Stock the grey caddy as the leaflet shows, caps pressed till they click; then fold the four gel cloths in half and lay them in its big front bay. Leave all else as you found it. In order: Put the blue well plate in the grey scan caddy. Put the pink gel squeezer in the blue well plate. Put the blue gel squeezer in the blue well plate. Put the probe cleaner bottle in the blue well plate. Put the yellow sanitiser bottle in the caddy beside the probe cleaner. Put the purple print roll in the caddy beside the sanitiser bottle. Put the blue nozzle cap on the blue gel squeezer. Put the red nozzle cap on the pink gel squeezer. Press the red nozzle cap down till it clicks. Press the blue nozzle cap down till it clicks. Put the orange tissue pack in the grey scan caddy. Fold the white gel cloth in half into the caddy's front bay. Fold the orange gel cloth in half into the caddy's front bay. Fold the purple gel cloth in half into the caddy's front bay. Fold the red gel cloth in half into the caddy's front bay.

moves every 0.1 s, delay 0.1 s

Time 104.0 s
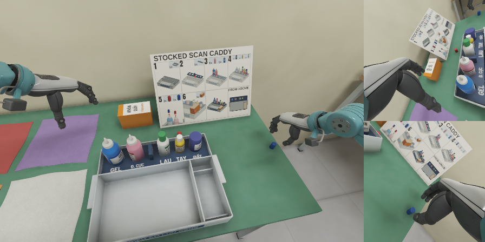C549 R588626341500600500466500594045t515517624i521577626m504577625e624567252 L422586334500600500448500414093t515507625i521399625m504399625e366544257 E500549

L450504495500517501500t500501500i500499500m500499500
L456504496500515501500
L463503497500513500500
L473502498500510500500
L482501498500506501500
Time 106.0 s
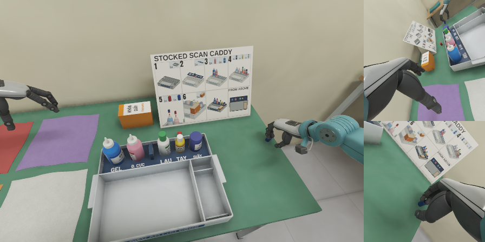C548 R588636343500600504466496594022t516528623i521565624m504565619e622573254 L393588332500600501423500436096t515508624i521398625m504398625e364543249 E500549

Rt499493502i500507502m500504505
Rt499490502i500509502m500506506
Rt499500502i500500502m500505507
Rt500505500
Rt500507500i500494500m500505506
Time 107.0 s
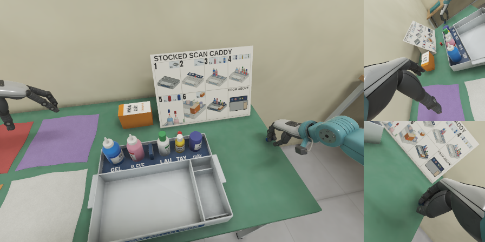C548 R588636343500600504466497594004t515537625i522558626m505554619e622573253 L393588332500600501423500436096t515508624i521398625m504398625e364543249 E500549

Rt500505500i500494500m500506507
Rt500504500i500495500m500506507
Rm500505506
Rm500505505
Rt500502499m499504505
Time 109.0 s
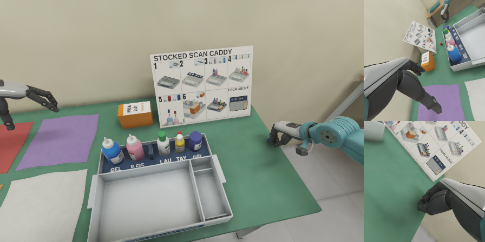C548 R588637341501600501467499594000t516541625i521551625m505542618e622572253 L393588332500600500423500436096t515508624i521398625m504398625e364543249 E500549

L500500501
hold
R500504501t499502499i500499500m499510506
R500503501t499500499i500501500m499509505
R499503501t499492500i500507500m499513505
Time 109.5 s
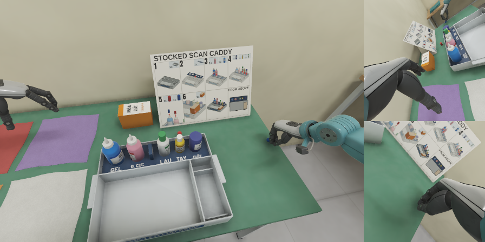C548 R588636341501600501466499594000t516542624i522553626m505546620e622572253 L393588332500600501423500436096t515508624i521398625m504398625e364543249 E500549

R499503501t499495500i500504500m500509505
Rt499493500i500506500m500515505
R499504500t500498500i500502500m500512505
R499503500t500494500i499506499m500518504
R500503501t500499500i499502500m500516505
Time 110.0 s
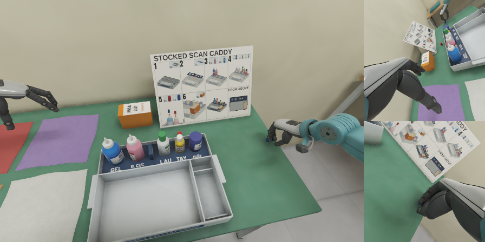C548 R587635342500600501466499594009t515534624i522560625m505556623e622572254 L393588332500600500423500436096t515508624i521398625m504398625e364543249 E500549

R500504501t500494500i499507500m500521504
R500504501t500498500i500502500m500516504
R500504500t500493500i500506500m499520503
R500504501t500493500i500506500m499520503
Rm499520503
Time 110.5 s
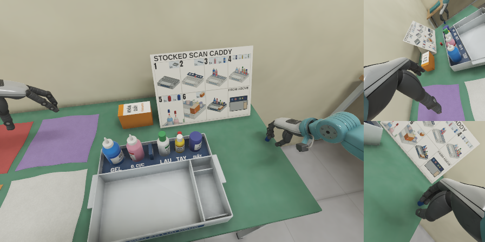C548 R587634343500600501466499594025t515528624i521566625m505568623e622572254 L393588332500600500423500436096t515508624i521398625m504398625e364543249 E500549

hold
Rm499513503
Rm500506503
Rm500490500
Rm501486499
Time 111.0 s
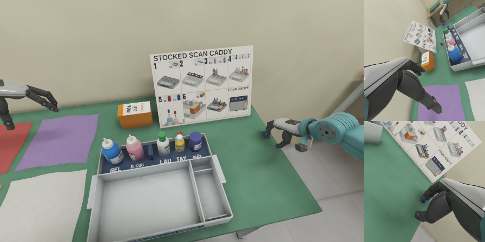C549 R587635342500600500466500594040t515523624i521570625m503586627e621572254 L393588332500600500423500436096t515508624i521398625m504398625e363543249 E500549

R500499500m501488498
hold
hold
Rm500499500
hold
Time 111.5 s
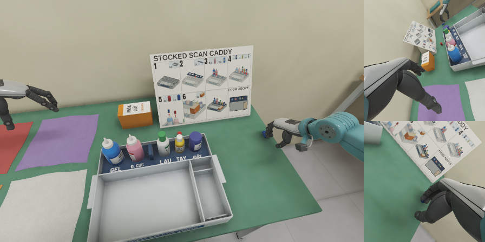C549 R587635343500600500466500594033t515523624i521570625m504572625e621572254 L393588332500600500423500436096t515508624i521398625m504398625e364543249 E500549

hold
hold
R500493500t500498500i500502500m500502500
R501486500500498500500t500497500i500503500m500503500
R503485499500492500500t500493500i500507500m500506500
R504489498500487500500t501497500i500503500m500502500
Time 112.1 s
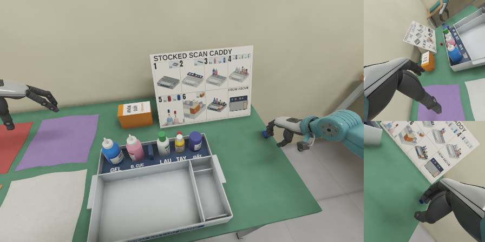C549 R587632343500600500465500594036t515522624i521572625m504573625e622571254 L393588332500600500423500436096t515508624i521398625m504398625e364543249 E500549

R506493498499484500500t501495500i500504500m500504500
R506496498499483500500t500498500m500502500
R506498498500483500500t500497500i500503500m500503500
R505499498500483500500t500498500
R505499498500483500500
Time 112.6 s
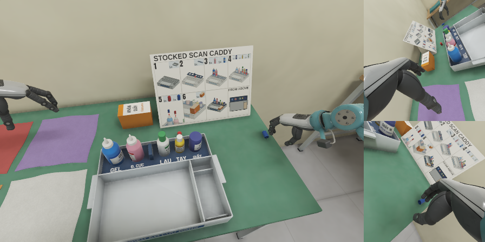C549 R590628341500600500441501581047t515516624i521578625m504578625e623568255 L393588332500600500423500436096t515508624i521398625m504398625e364543249 E500549

R505499498500483500500t500498500i500501500m500501500
R506499498500483500500i500501500m500501500
R506499498500483500500i500502500m500502500
R505499498500483500500m500501500
R506499498500483500500t500499500m500501500
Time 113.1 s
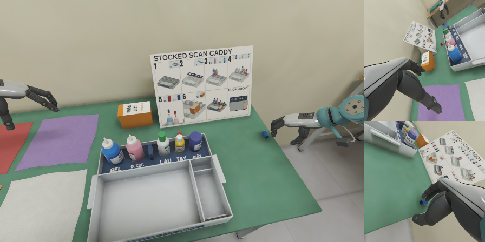C549 R593628340500600500419500559051t515514624i521580625m504580625e621570259 L393588332500600500423500436096t515508624i521398625m504398625e364543249 E500549

R506499498500483500500
R506500498499483500500t500498500i500501500m500501500
R505499498499483500500t500499500
R505499498500483500500t500499500i500501500m500501500
R505499498500485499500
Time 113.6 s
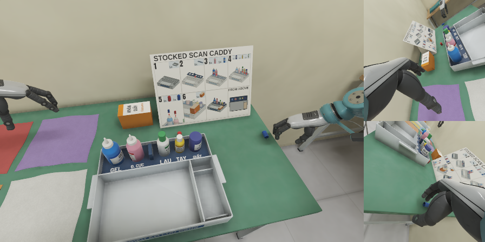C549 R596627339500600499405500531054t515512624i521581625m504581625e617570266 L393588332500600500423500436096t515508624i521398625m504398625e364543249 E500549

R504500499500488499500
R503500499500491500500
R502500499500494500500
hold
R501500500
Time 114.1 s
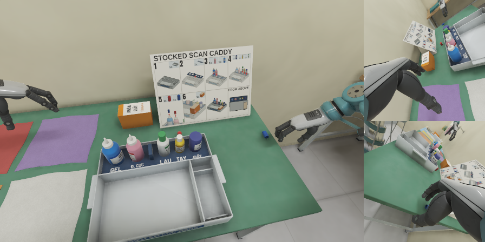C549 R598627338500600500401500510055t515512624i521582625m504582625e614570271 L393588332500600500423500436096t515508624i521398625m504398625e364543249 E500549

hold
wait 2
B500498505
B501491520
B502483537
B503478548
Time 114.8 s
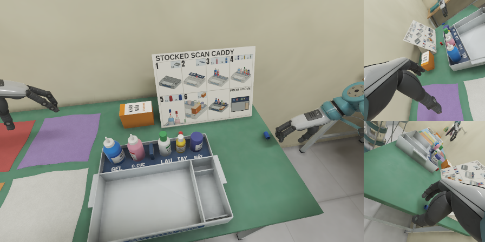C549 R598627338500600500401500510055t515512624i521582625m504582625e614570271 L393588332500600500423500436096t515508624i521398625m504398625e364543249 E500549

B503478549
B502483540
B501491523
hold
hold
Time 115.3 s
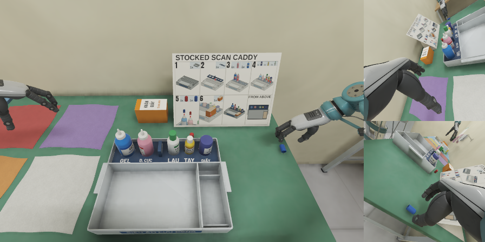C549 R598627338500600500401500510055t515512624i521582625m504582625e613570271 L393588332500600501423500436096t515508624i521398625m504398625e363543249 E500549

hold
hold
hold
hold
R500503500
R500505499t500501500i500499500m500499500
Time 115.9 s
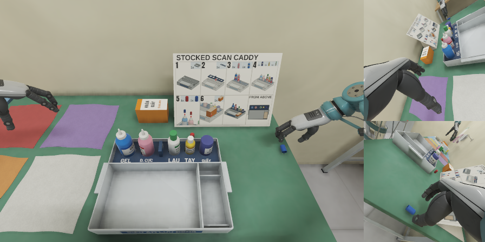C549 R598627338500600500401500510055t515512624i521582625m504582625e613570271 L393588332500600500423500436096t515508624i521398625m504398625e364543249 E500549

R499506499
R499506500
R499506500
R500506499
R500506499t500502500i500499500m500499500
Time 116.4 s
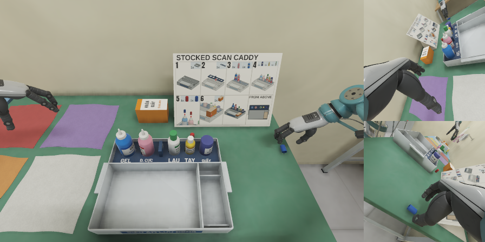C549 R598630338500600500401500510053t515513624i521581625m504581625e613571271 L393588332500600500423500436096t515508624i521398625m504398625e364543249 E500549

R499506499t500506500i500496500m500498500
R499506500t500502500i500499500m500499500
R499506500t500499500
R500506499t500499500i501500500m500499500
R500506499i500499500
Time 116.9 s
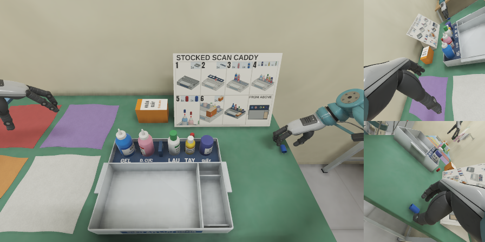C549 R598633338500600500401500510049t515515624i521579625m504580625e612572271 L393588332500600500423500436096t515508624i521398625m504398625e364543249 E500549

R500505500
R499505500t500501500
R499505499
R500504499
R500504500
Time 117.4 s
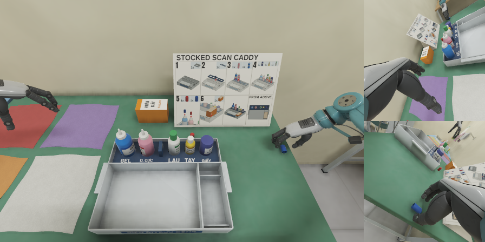C549 R597636337500600500401500510048t515515624i521578625m504579625e611573271 L393588332500600500423500436096t515508624i521398625m504398625e364543249 E500549

R500504500
R500504500
R500503500
R499503500
R500503500
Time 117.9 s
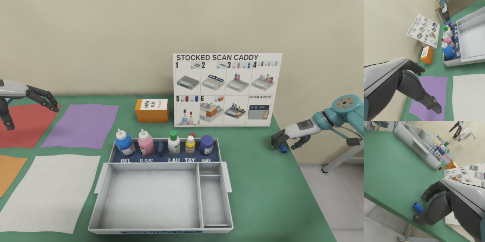C549 R597638337500600500401500510048t515516624i521578625m504579625e610574272 L393588332500600500423500436096t515508624i521398625m504398625e364543249 E500549

R500504500
R500504500
R500504500
R500503500
R500503500
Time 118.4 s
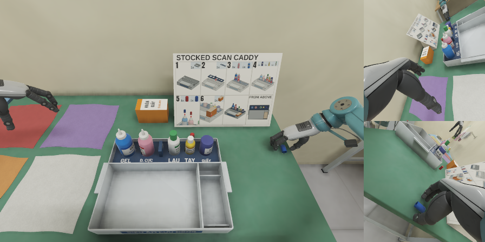C549 R597640337500600500401500510048t515516624i521578625m504579625e610575272 L393588332500600500423500436096t515508624i521398625m504398625e364543249 E500549

R500503500
R500504500
R500504500
R500500500
hold
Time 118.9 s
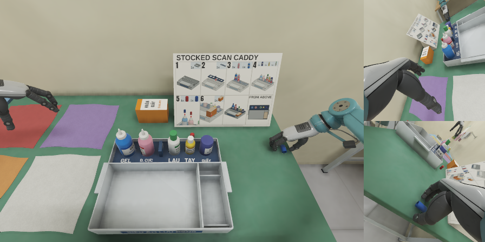C549 R597641338500600500401500510048t515515624i521578625m504578625e609575273 L393588332500600500423500436096t515508624i521398625m504398625e364543249 E500549

hold
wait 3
Rt500501500i500498500m500498500
Rt500505500i500495500m500495500
hold
Rt500504500i500495500m500495500
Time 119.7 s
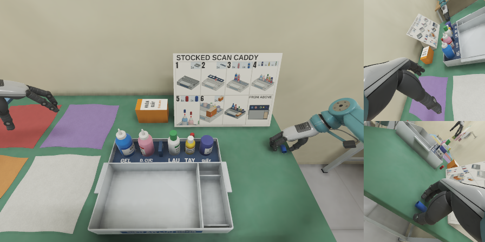C549 R597641337500600500401500510044t515517624i521576625m504577625e609575272 L393588332500600500423500436096t515508624i521398625m504398625e364543249 E500549

Rt500504500i500495500m500495500
Rt500504500
Rt500501500i500499500m500499500
Rt500504499i500496499m500498499
Rt500508498i500493498m500497499
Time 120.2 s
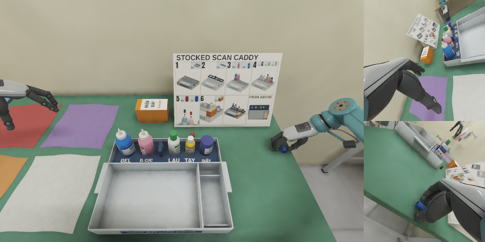C549 R597641337500600500401500510033t515523624i521571625m504570625e609575272 L393588332500600500423500436096t515508624i521398625m504398625e364543249 E500549

Rt501510498i500492498m500496499
R500499500t501510498i500494499m500496499
Rt500498502i500502502m500499501
Rt499495502m500497501
Rt499493502i500504501
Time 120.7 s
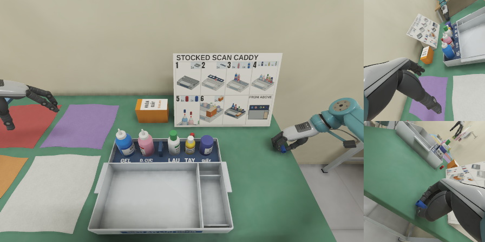C549 R597641337500600500401500510017t516532623i521564624m504566624e609575272 L393588332500600500423500436096t515508624i521398625m504398625e364543249 E500549

Rm500496500
Rm500495500
Rt500499500i500501500
Rm500495500
Rm500495500
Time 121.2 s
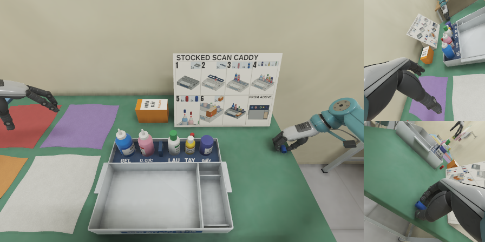C549 R597641337500600500401500510023t515525625i521568625m505560625e609575272 L393588332500600500423500436096t515508624i521398625m504398625e364543249 E500549

Rm500495500
Rm500495500
Rt500503500i500499500m499500500
Rt501508498i500496499m500499499
Rt501513497i500493498m500498498
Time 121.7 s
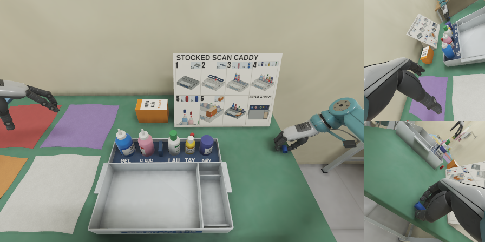C549 R597641337500600500401500510021t515525625i521568625m504555626e609575272 L393588332500600500423500436096t515508624i521398625m504398625e364543249 E500549

Rt501513496i500492498m500495497
Rt500509498i500495499m500494497
Rt499508498i500496499m501492496
Ri500496499m501491496
Rt499509498i500496499
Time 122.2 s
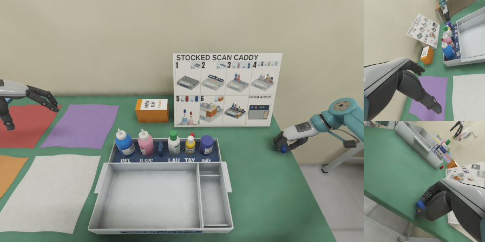C549 R597641337500600500401500510013t516531623i521562624m504556625e609575272 L393588332500600500423500436096t515508624i521398625m504398625e364543249 E500549

hold
hold
R500490500
R500478499
R500465498
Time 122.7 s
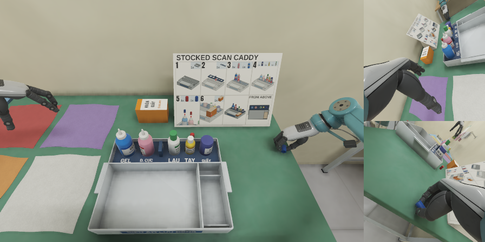C549 R597639337500600500401500510012t516530624i521561624m504555625e610574272 L393588332500600500423500436096t515508624i521398625m504398625e364543249 E500549

R500457498t498511497
R496454497502500500500
R490456496504499500500
R481461493508497500500
R473467492512496500500
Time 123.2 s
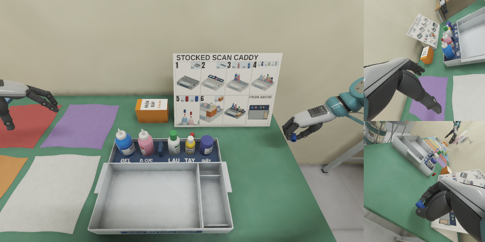C549 R595618336501600503400501510012t516531624i521561624m504555625e618568266 L393588332500600500423500436096t515508624i521398625m504398625e364543249 E500549

R468474491514495500500e514491480
R465480491514495500500e512491482
R464483490515494500500
R464484490515494500500
R464483491515494500500
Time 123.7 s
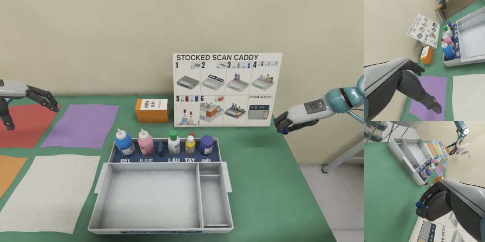C549 R579604333501596528400501501012t516531624i521561624m504555625e625563256 L393588332500600500423500436096t515508624i521398625m504398625e364543249 E500549

R464483491515495500500
R465484491515495500500
R465484491515494500500
R465485491515494500500
R464485492515494500500t498510497
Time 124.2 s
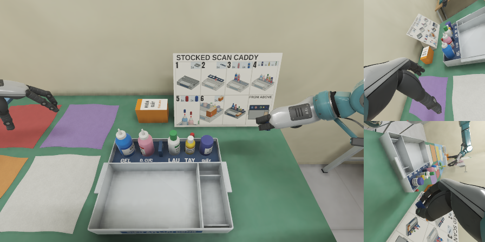C549 R560595329498585553400503492012t516531624i521561624m504555625e626562252 L393588332500600500423500436096t515508624i521398625m504398625e364543249 E500549

R463487493515495500500
R461489494516495499500
R459491495515494499500
R457493496515494500500
R456497497515495500500
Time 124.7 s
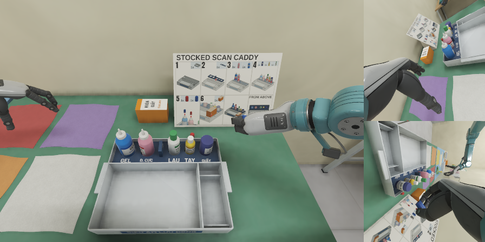C549 R539588326493567574402508483012t515531624i521561624m504555625e622569257 L393588332500600500423500436096t515508624i521398625m504398625e364543249 E500549

R454499498515495500500
R454500499514495499500
R454500500514495499500
R454500500515495499500
R455501500515495500500
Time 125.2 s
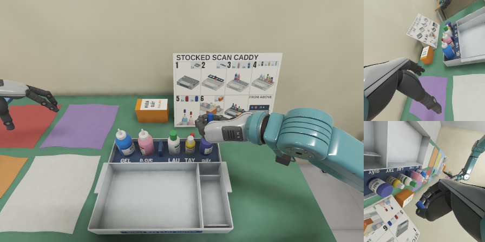C549 R515586326486546588404515477012t515531624i521561624m504555625e605584267 L393588332500600500423500436096t515508624i521398625m504398625e364543249 E500549

R455501500514495500500
R454501500514495499500
R454501500514495499500
R454501500514495499500
R455501500514495499500
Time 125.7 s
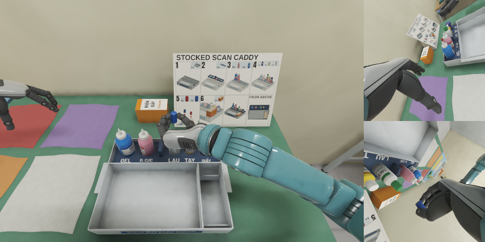C549 R490586327479521595406523474012t515531624i521561624m504555625e585596272 L393588332500600500423500436096t515508624i521398625m504398625e364543249 E500549

R455501500514495500500
R455503501513495500500
R454505502511496500500
R455508504507498500500t497510497m501491495
R457512505503499500500e461503497
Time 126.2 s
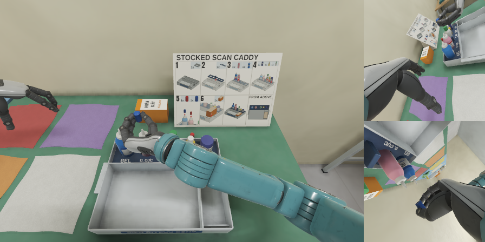C549 R465586328471498596409530473012t515531624i521561624m504555625e566600274 L393588332500600500423500436096t515508624i521398625m504398625e363543249 E500549

R466516505501499500500e469503495
R477520504e480504493
R489520502e491504493
R497515501e498503494
R501509500e501502497
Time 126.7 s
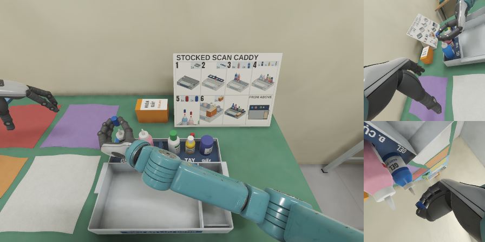C549 R450594330470495595409531473013t514530624i521560624m505556625e552603271 L393588332500600500423500436096t515508624i521398625m504398625e364543249 E500549

Re501501499
hold
hold
Rt499510498m500491496
hold
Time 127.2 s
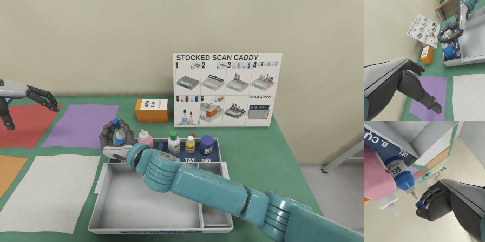C549 R450596330470495595409531472013t514530624i521560624m505556625e552603270 L393588332500600500423500436096t515508624i521398625m504398625e364543249 E500549

R499502500
R499503499
R499503499
R500503499
R500504500
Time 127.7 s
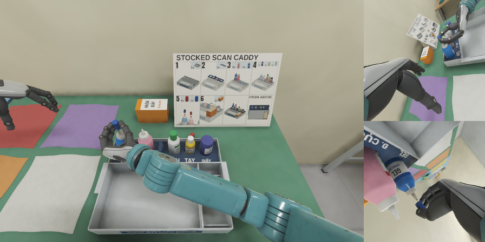C549 R449597330470495595409531473013t514530624i521560624m505556626e552604270 L393588332500600500423500436096t515508624i521398625m504398625e364543249 E500549

R500504500
R500503500
R500503500
R500504500
R500504500
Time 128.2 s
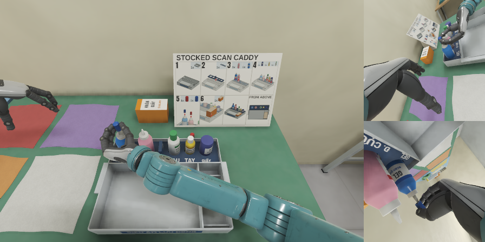C549 R449599330470495595409531472013t514530624i521560624m505556626e552604269 L393588332500600500423500436096t515508624i521398625m504398625e364543249 E500549

R500504500
R500503500t500510497m500490495
R500503500
R500503500
R500504500
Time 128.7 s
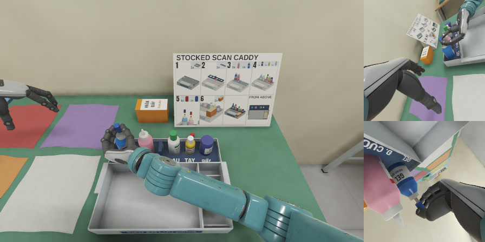C549 R449601330470495595409531473012t515530624i521560624m505555625e552605268 L393588332500600500423500436096t515508624i521398625m504398625e364543249 E500549

R500504500
R500504500
R500503500
R500503500
R500504500
